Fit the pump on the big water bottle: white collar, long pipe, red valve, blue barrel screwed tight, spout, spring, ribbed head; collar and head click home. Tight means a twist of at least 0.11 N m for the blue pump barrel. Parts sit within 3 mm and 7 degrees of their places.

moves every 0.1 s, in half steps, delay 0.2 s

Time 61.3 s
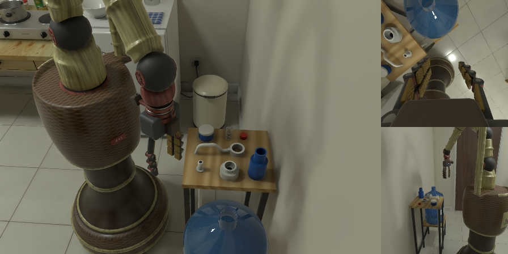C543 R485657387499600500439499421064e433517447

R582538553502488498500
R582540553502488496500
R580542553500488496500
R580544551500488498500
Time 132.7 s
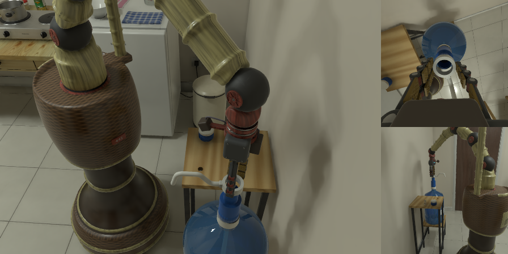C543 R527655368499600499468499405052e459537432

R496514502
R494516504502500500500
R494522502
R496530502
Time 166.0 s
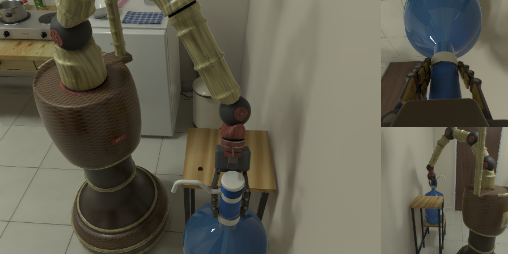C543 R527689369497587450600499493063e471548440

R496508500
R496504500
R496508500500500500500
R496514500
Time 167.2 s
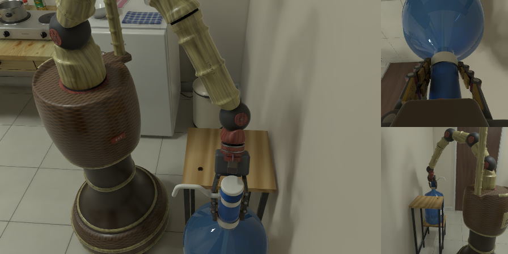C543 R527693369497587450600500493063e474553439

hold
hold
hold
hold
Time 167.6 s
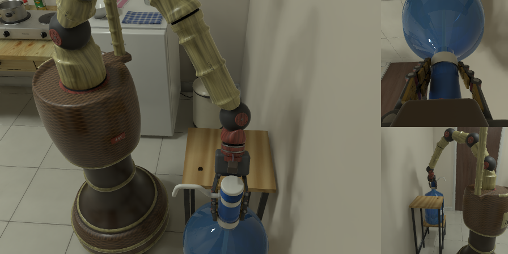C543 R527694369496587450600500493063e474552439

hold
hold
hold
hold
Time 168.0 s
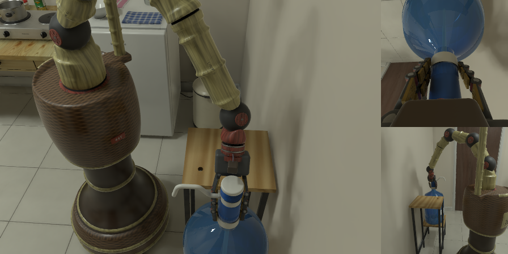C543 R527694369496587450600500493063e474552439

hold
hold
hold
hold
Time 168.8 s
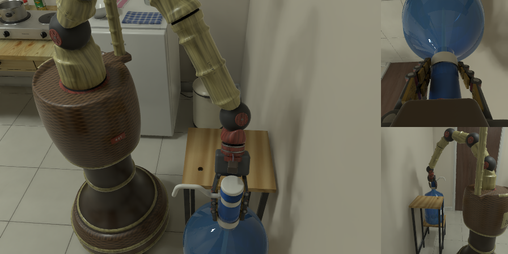C543 R527694369496587450600500493063e474552439

hold
hold
hold
hold
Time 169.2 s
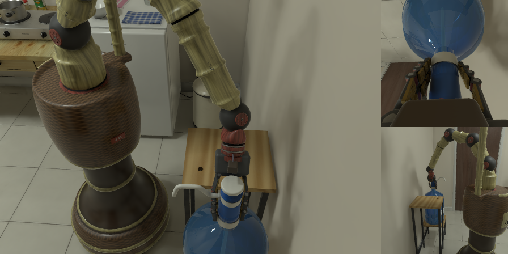C543 R527694369496587450600500493063e474552439

R494524500
R494520500
R494514498502500500500
R496508498
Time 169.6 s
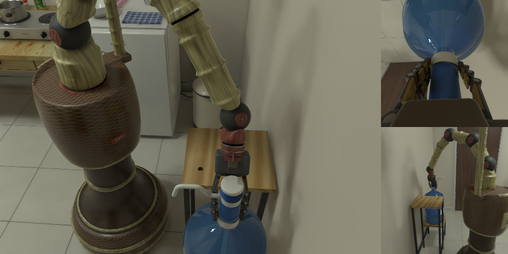C543 R527694369496587450600500493063e474552439

R496502498500500500500
R498498498500500498510
R498498498500500498503
R498498498500500500511
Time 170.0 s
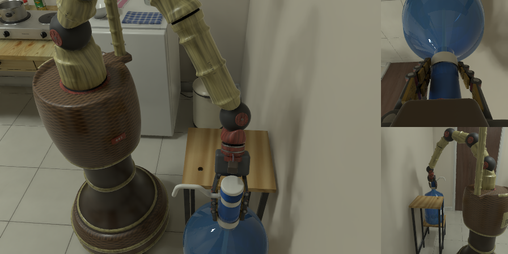C543 R527694369496587450600500493063e474552439

hold
hold
hold
R496490506500500498510
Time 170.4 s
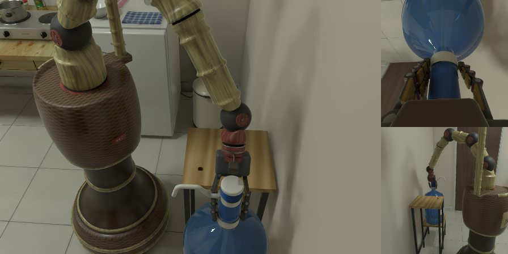C543 R527694369496587450600500493070e474552439

R497470518
R499446530
R500426540
R500416548
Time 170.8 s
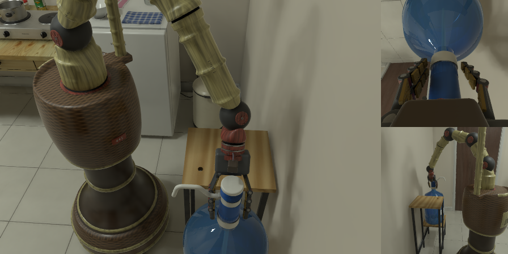C543 R527693369497587450600500493080e473549440

R500412550
R500414546
R501428538
R501446530
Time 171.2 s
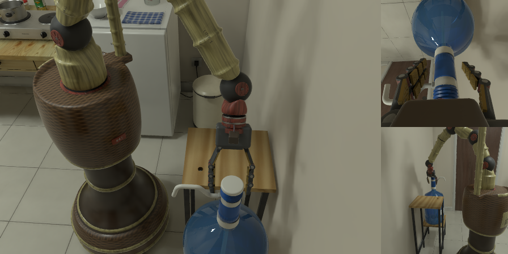C543 R528675380498587450600499493084e467537449

R499470516
hold
hold
R496496500500500500500
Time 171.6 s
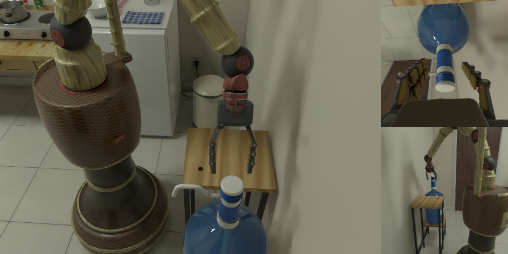C543 R528663387497587450600499493084e462530455

hold
hold
R496480490512500498500
R495464478524500499500
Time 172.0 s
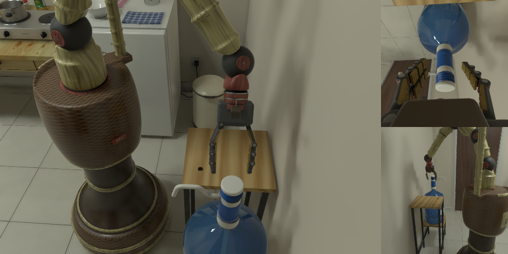C543 R528663386497587450600500493084e462530455

R495456464532500497500
R494462456534500497500
R494468450534500497500
R494474450534500497500
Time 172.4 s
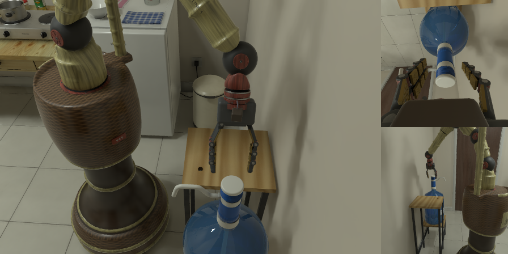C543 R528658382498593463600500493084e459527451

R494488452534500497500
R494502456532500497486
R495518472522500497500
R496524490512500498500
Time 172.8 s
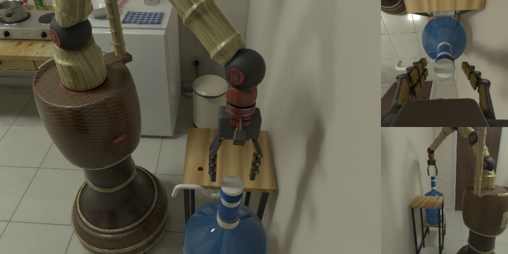C543 R527653373499599485600500493084e458531438

R496516502
hold
R496496502500500498500
hold
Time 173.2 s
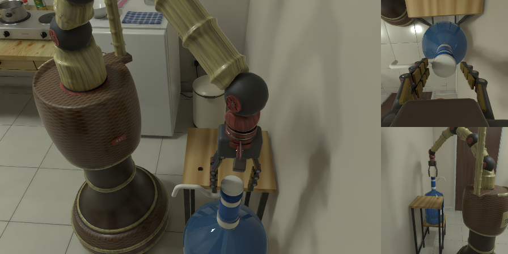C543 R527657368500600500600500493073e460536431

hold
hold
hold
hold
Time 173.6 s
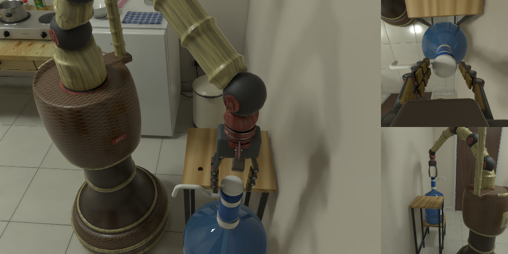C543 R527657368500600500600500493070e459536431

R498496500500500500485
hold
hold
hold
hold
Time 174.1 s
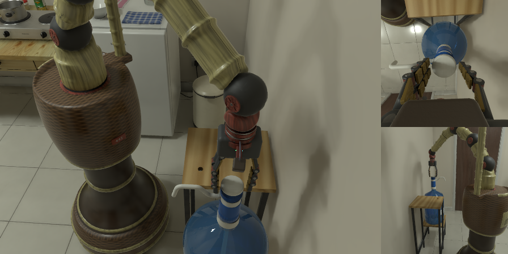C543 R527657368500600500600500493069e459536431

hold
hold
R498492500
R498490500
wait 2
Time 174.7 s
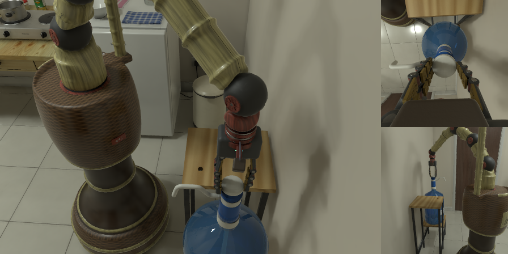C543 R527657368500600500600500493057e460536431

R496490500500500500493
hold
R498488500
R498486500500500498504
R498484500
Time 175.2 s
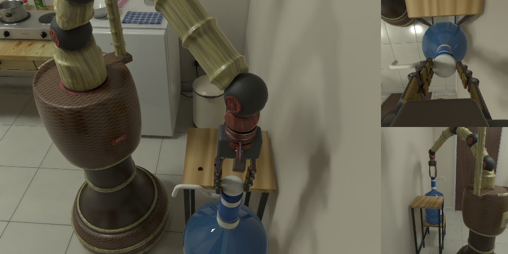C543 R527657368500600500600500493056e459536431

hold
hold
R498484500
hold
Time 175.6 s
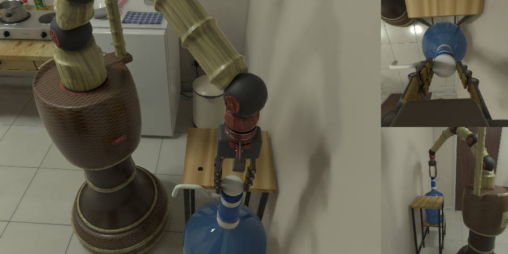C543 R527657368500600500600500493056e459536431

hold
hold
R498484500
R494490502
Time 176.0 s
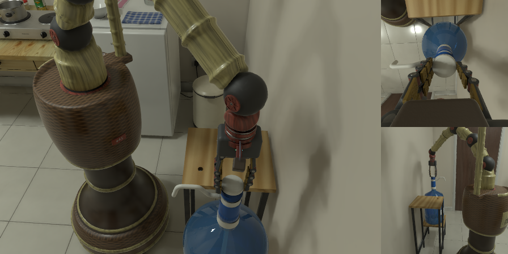C543 R527657368500600500600500493056e459536431

hold
hold
hold
hold
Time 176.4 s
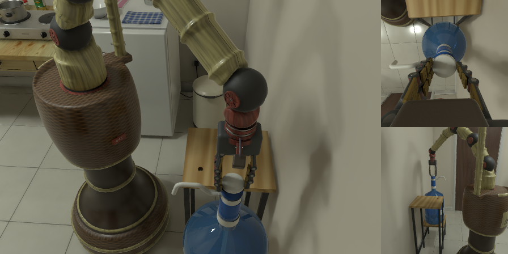C543 R527654368501600500600499493056e459535432

hold
R496498502
R496500502
R496502502
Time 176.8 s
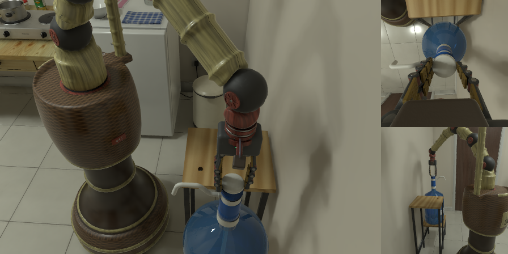C543 R527655368501600500600499493056e459535432

R496504502
R496506502500500502500
R496506502
R496506502
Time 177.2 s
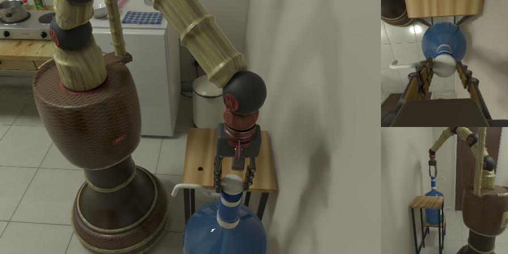C543 R527656368501600500600499493056e459536431

hold
hold
hold
hold
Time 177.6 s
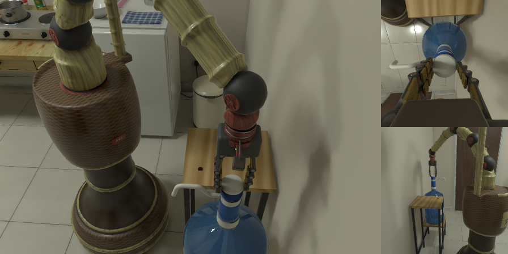C543 R527656368500600500600500493056e459536431

hold
hold
R494508502
R494510502
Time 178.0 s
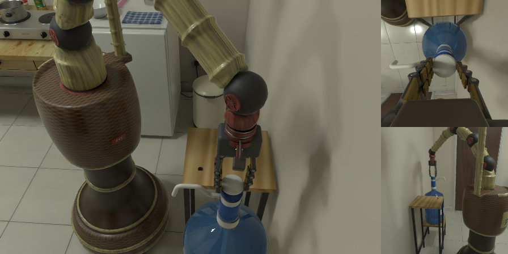C543 R527656368500600500600500493056e459536431

R496512502
R496516502
hold
hold
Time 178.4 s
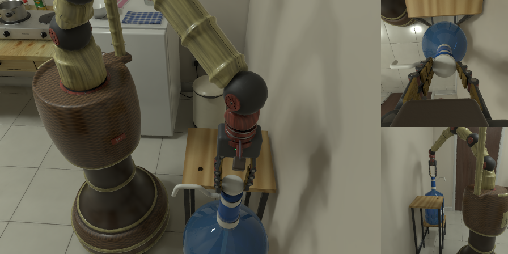C543 R527656368500600500600500493056e460536431

hold
R492512504502500500500
R492514504
R492516504
hold
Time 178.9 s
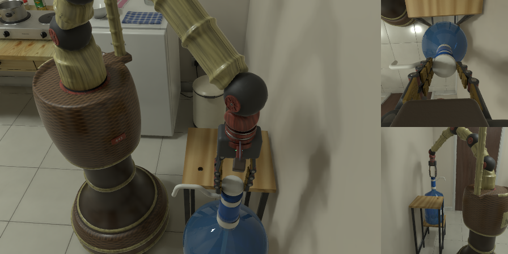C543 R527657368500600500600500493056e460537431

R494518504
hold
hold
hold
hold
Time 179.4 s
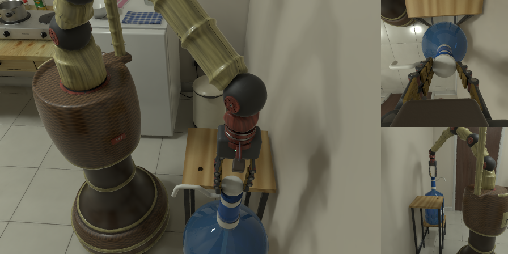C543 R527657368500600500600500493056e460537430

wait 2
R494510504
R496506502
R496502502
R496498502500500500510
R496498502500500500507
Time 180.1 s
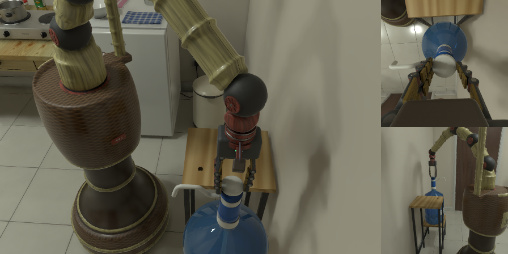C543 R527657368500600500600500493056e460537431

R496496502500500500516
hold
hold
hold
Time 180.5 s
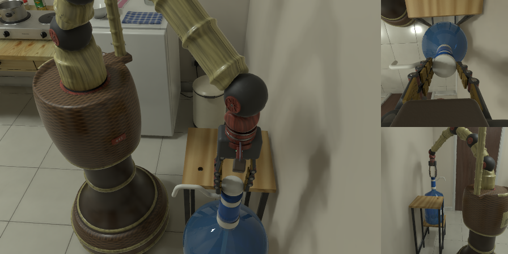C543 R527657368500600500600500493059e460537431

hold
hold
hold
hold
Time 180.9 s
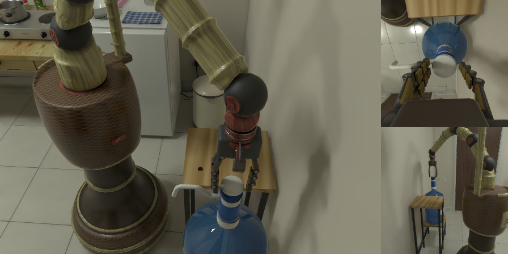C543 R527657368500600500600500493070e460537431

R496498504498500500512
R499498524486500499500
R500500544472500501500
R502502560464500503500
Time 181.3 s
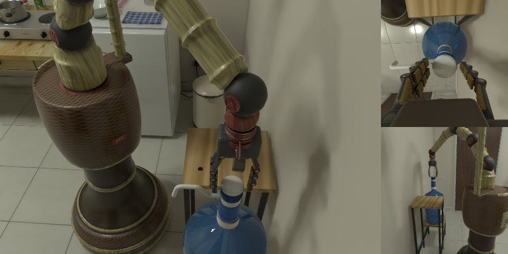C543 R527658368500600499600500493078e459536431

R502510562460500504500
R502526552460500502500
R503542536462498503500
R500554508466500503500
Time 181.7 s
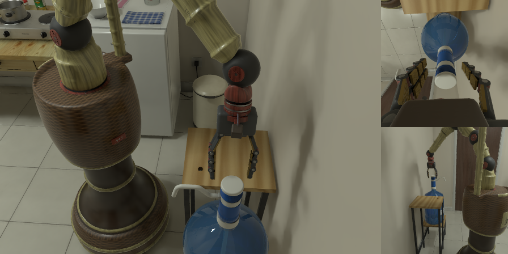C543 R527660381498596472600500493084e459529445

R499558484472500501500
R495568466484500499500
R494572458494500500500
R492576454
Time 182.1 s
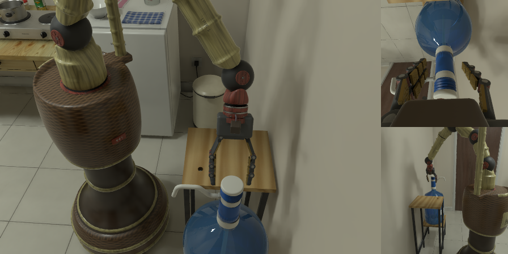C543 R528672381497587451600500494084e465534450

R492574454498500500464
R491560462
R495542474
R497518486500500498500
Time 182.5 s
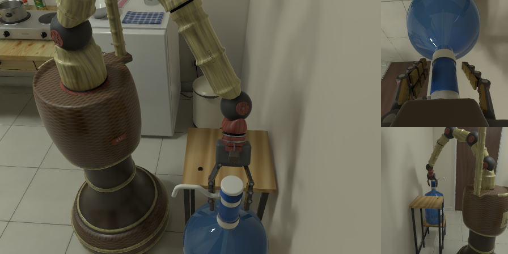C543 R527689372496587450600500493084e472546443

hold
hold
hold
hold
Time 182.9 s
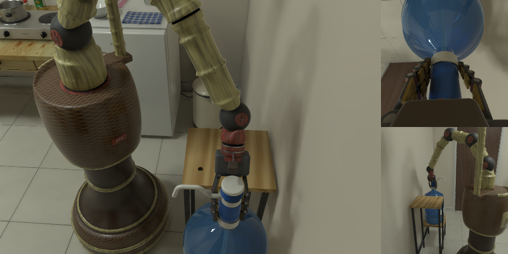C543 R527693369497587450600500493064e474551439

hold
R496486500
R496478500
R498472500
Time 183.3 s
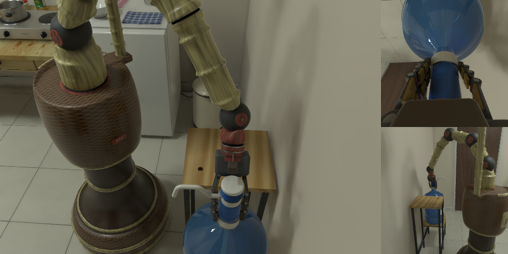C543 R527693369497587450600500493063e473551439

R498476500
R498488502
R498504502
R498514500
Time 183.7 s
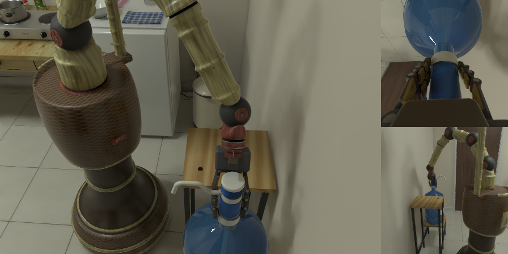C543 R527689369497587450600500493063e472548440

R498514500
R496510500
R496504500
R496504500
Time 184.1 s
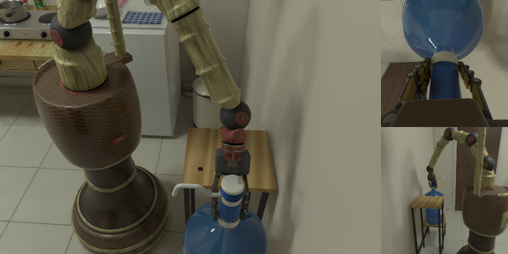C543 R527693369497587450600500493063e473550439

R496510502
R494514502500500502500
R494516502502500502500
R494520502
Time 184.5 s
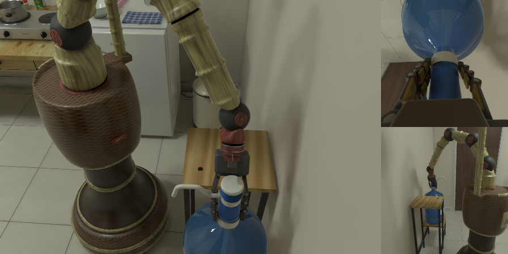C543 R527693369497586450600500493063e474551439

R492522502
R492524502
R492526502
R492528502504500502500
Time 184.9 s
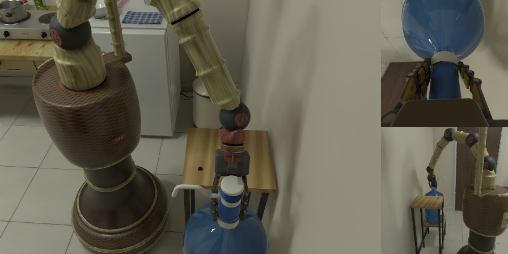C543 R527693369497586450600500493063e474552439

hold
hold
hold
hold
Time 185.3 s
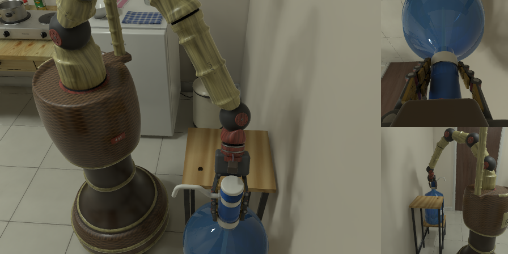C543 R527693369496586450600500493063e474552439

hold
hold
hold
hold
hold
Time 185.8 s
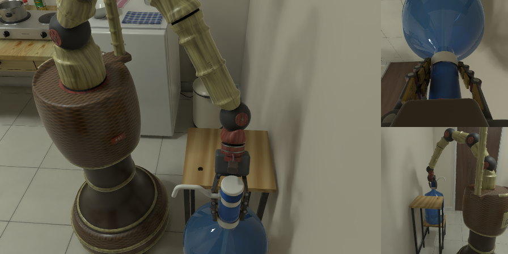C543 R527693369496586450600500493063e474552439

R492522502
R494518500502500500500
R494512500
R496506500
R496502500500500500500
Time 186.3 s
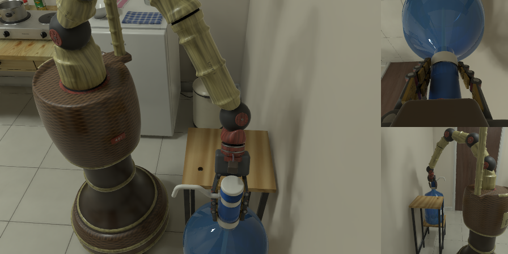C543 R527693369496586450600500493063e474552439

R498498500500500498510
R498498500500500498503
R498498500500500500511
hold
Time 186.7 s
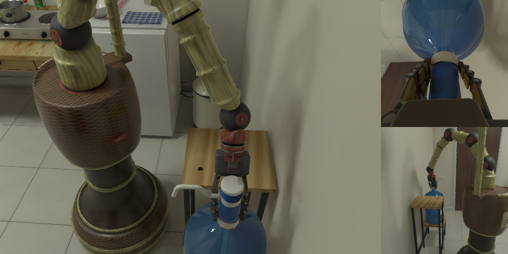C543 R527693369497587450600500493063e474551439

hold
hold
R496492504500500498510
R497472514
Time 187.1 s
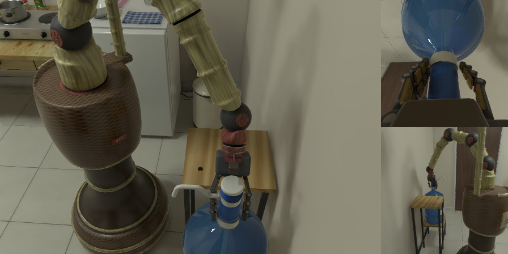C543 R527694369496587450600500493074e474551439

R499448528
R500426540
R500418548
R500412548
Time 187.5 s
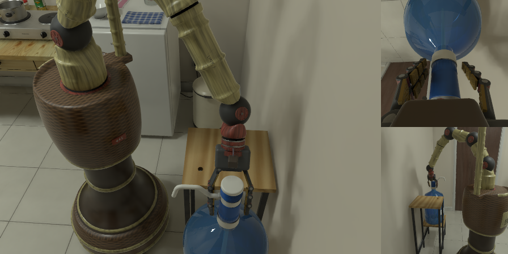C543 R527690371497587450600499493084e472547442

R500412548
R502412548
R502412548
R502412548
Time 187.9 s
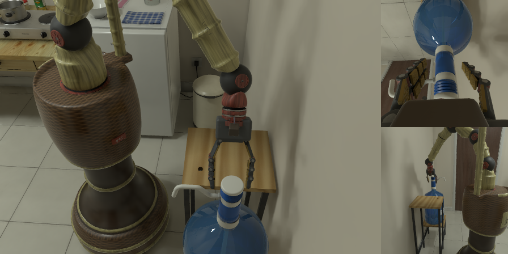C543 R528671382497586450600499493084e465534452

R500416546
R501430538
R499448528
R499472516
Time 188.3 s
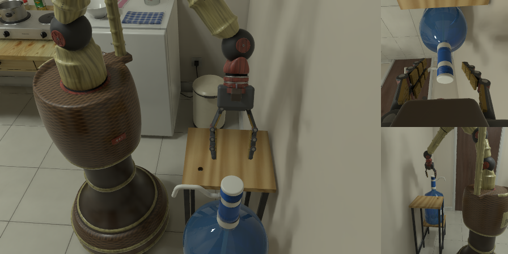C543 R528652393498586450600499493084e457524461

R498488504
hold
hold
hold
